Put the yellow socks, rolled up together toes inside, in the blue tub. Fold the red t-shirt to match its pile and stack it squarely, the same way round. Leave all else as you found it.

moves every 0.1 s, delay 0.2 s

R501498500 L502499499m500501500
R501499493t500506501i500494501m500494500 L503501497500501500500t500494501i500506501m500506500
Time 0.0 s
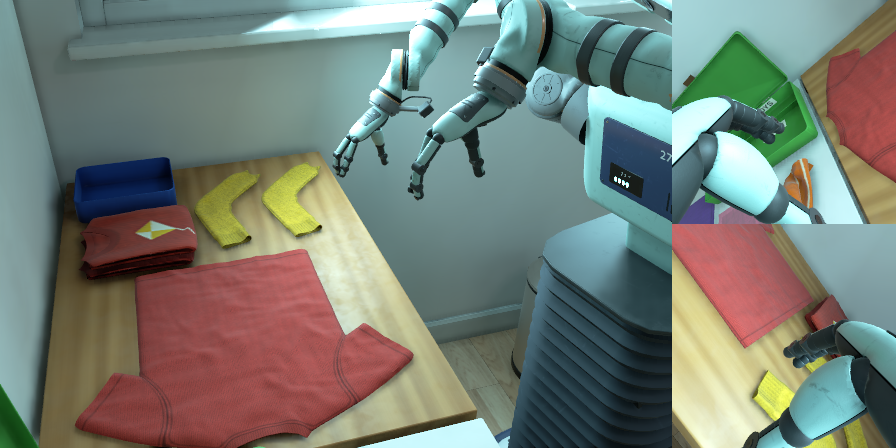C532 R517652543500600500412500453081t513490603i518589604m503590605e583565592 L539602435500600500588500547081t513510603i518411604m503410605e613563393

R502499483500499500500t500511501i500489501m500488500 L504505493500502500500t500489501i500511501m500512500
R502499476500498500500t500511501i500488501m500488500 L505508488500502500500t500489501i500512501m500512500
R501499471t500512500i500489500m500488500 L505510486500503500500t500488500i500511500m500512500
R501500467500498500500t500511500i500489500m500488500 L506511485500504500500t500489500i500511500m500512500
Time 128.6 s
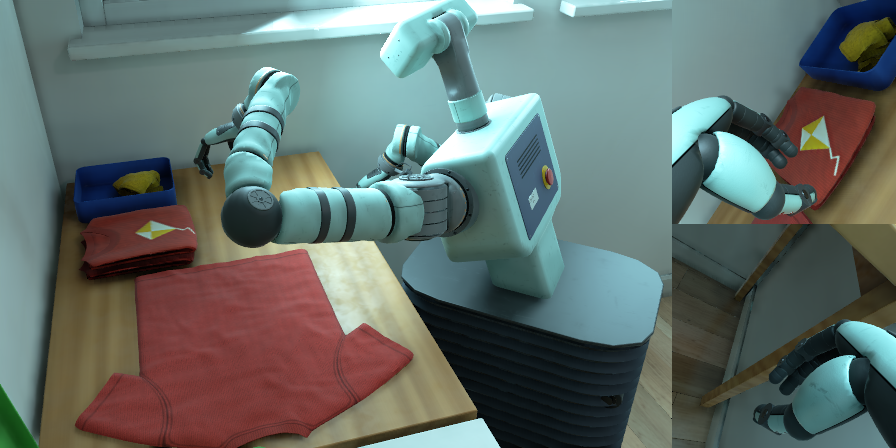C532 R525717609510599495402510514019t513524605i518556605m504555605e599709641 L448649530490599500599510497026t513480605i518441605m504442605e473630458

R501486500500500501500e502471517 L503484499500499501500e506480498
R501478499e504459517 L504477498e509470497
R502473499e503454514 L504472499500500501500e510467497
R502471499500500500500e502455511 L502471499e509468499
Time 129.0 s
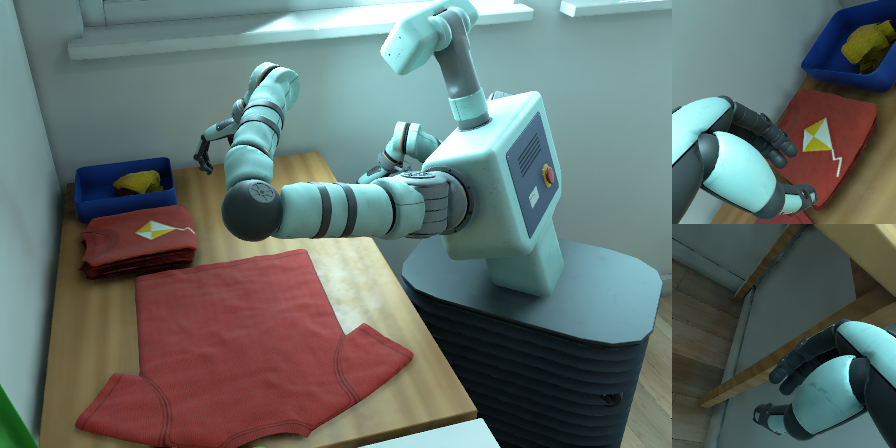C532 R525714609509599495401510514019t513524605i518556605m504555605e599703645 L448646530490599500599510498026t513480605i518441605m504442605e475625457

R500476500e504461506 L501476500e507473499
R500478500e505465502 L500479501e506475500
R500479500e506468500 L500480500e506476500
R501479500e505468500 L501479500e506477500
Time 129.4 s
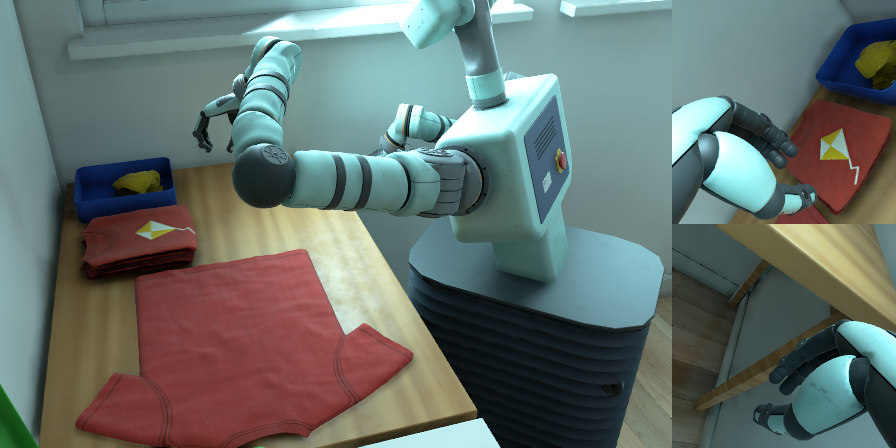C532 R526702609509600495401509514019t513524605i518556605m504555605e601680650 L449633530489599500599511498026t513480605i518441605m504442605e480607456

R501480500e505470499 L501480500e506478500
R501480500e504470499 L501481500e505478500
R501481499e504470500 L500482500e505478501
R501483499e503470500 L499484500e505479501
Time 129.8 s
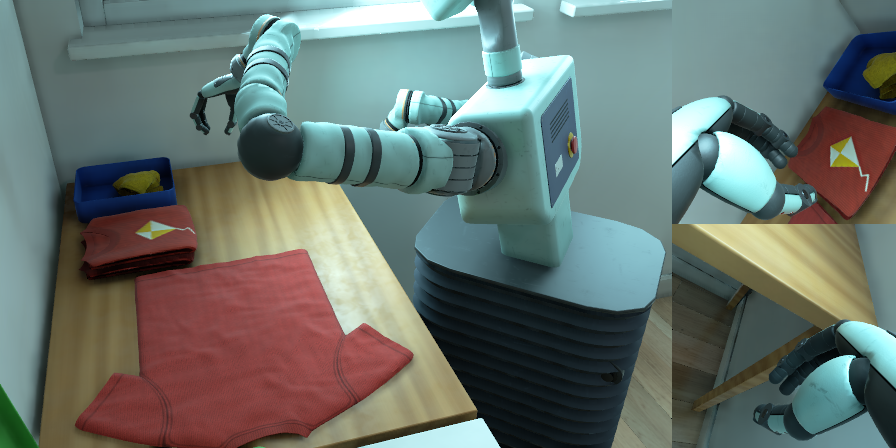C532 R526694609509600495401509514019t513524605i518556605m504555605e603669650 L449625530489599500599511498026t513480605i518441605m504442605e482599456

R500487500499500499500e504473499 L500487501500500499500e504481501
Re503480499 L500494501e502488502
hold
R501500500 L500500500
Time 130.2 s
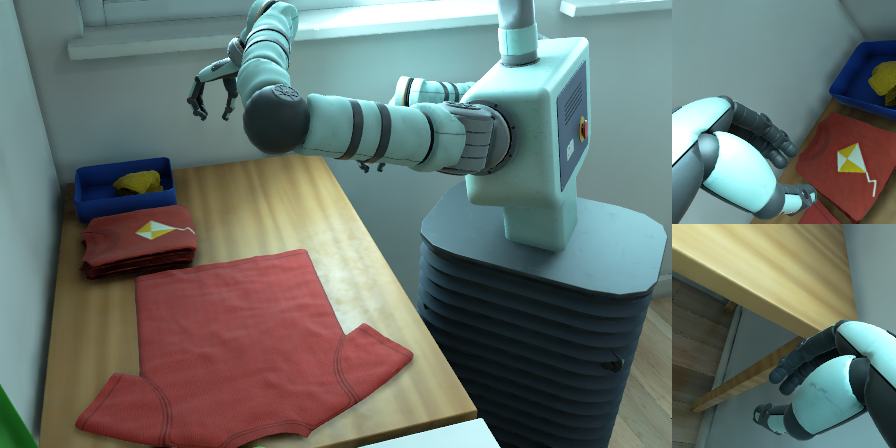C532 R526687609510599495401510514019t513524605i518556605m504555605e605656650 L448619530490599500599510498026t513480605i518441605m504442605e485589456

hold
hold
R501496499t500499500m500501500 L503498499500501500500
R500493500501502501500t500497500i500502500m500502500 L509506501500503500500
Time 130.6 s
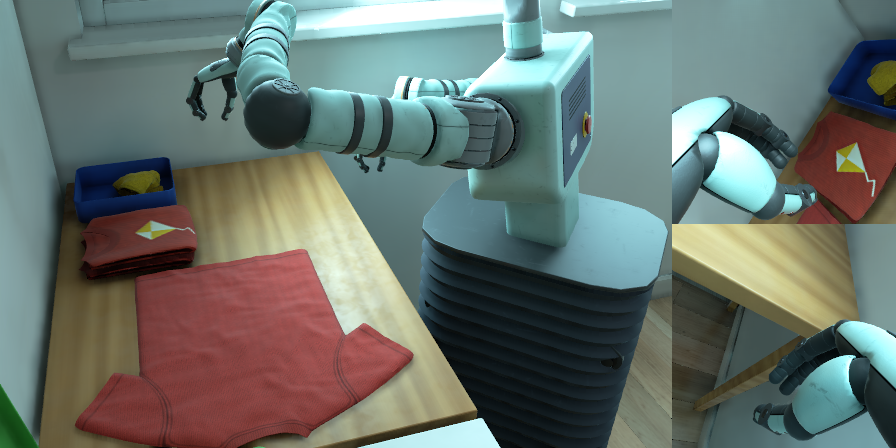C532 R525688609510599494402511514019t513524605i518556605m504555605e605654650 L448619531490600500599510498026t513480605i518441605m504442605e485588456

R499491500501504501500 L515515503500505499500
R497488501501506502500t500498500 L519521504500507498500
R496486501501507502500 L523526505500509498500
R497485501501507502500 L526529506500510498500
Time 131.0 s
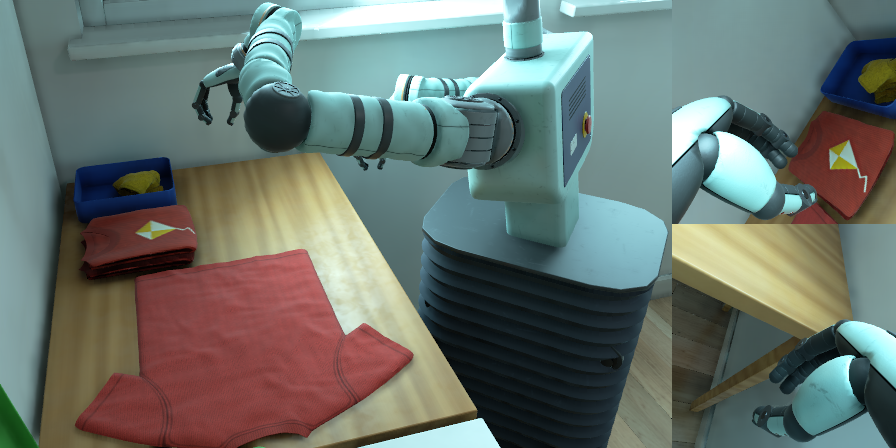C532 R525686609509599495402510517023t513521605i518557605m504557605e604654650 L451623531491600500599509494026t513480605i518441605m504442605e485590455

R497484501502507502500 L527532506500510498500
R496483502502508502500 L528533507500510498500
R496483502502508502500 L529534507500511497500
R496484502502508502500 L529534507500511497500
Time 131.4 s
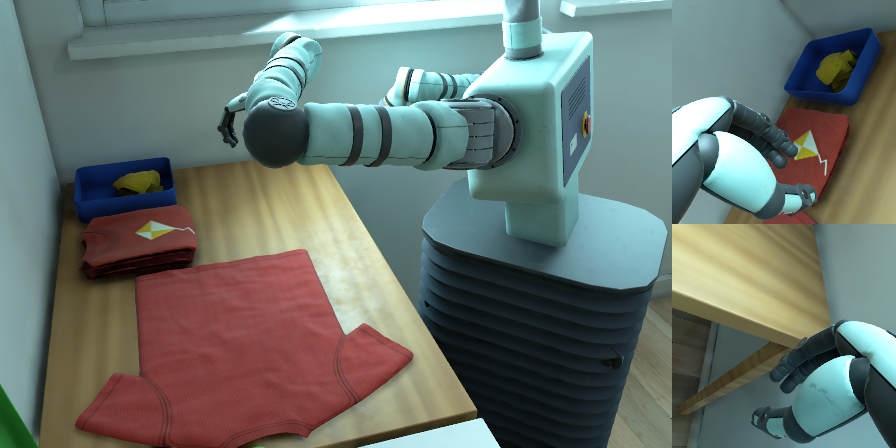C532 R523680610505600496404506527024t513521605i518558605m504557605e600652650 L462637534493600501598507480026t513480605i518441605m504442605e484595454

R496484501502508502500 L528532507499510498500
R497485501502507502500 L526530506499510498500
R497486501501506502500 L524528505500509498500
R497487500501506502500 L521523505500508498500
